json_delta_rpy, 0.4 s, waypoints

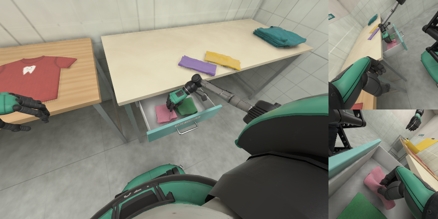R 451 -251 705, -1 22 -97, -6 97 22, 1, tips 17 37 125, 20 55 127, 2 51 126, -13 47 121, -28 50 109. L 427 271 932, 1 -10 -100, -25 96 -10, 35, tips 15 -22 124, 21 -72 125, 4 -72 125, -12 -72 122, -28 -75 109. Base. Head -23 49. Camera 132 -30 1266, 50 -26 -83, -39 -92 6

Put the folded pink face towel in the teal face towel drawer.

{"right": {"position": {"x": 0.1, "y": 0.0, "z": 0.1}, "rotation": {"roll": 0.7, "pitch": 0.1, "yaw": 0.0}, "grip": 0.54, "thumb": {"thumb_x": -2.1, "thumb_y": -27.1, "thumb_z": -0.8}, "index": {"index_x": 1.6, "index_y": 26.4, "index_z": -2.3}, "middle": {"middle_x": 3.1, "middle_y": 25.0, "middle_z": -1.6}, "ring": {"ring_x": -1.3, "ring_y": 31.8, "ring_z": 0.8}, "little": {"little_x": -0.2, "little_y": 29.1, "little_z": 0.9}}, "left": {"position": {"x": 0.7, "y": 0.0, "z": 0.4}, "rotation": {"roll": -0.2, "pitch": -0.5, "yaw": 0.0}, "thumb": {"thumb_x": -0.1, "thumb_y": -0.1, "thumb_z": 0.0}, "middle": {"middle_x": -0.2, "middle_y": -0.6, "middle_z": -0.5}, "ring": {"ring_x": 0.0, "ring_y": 0.1, "ring_z": -0.1}, "little": {"little_x": 0.1, "little_y": 0.0, "little_z": 0.0}}, "base": {"forward": -0.3, "left": 0.0, "turn_left": 0.0}, "head": {"pan": 0.3, "tilt": 0.0}}
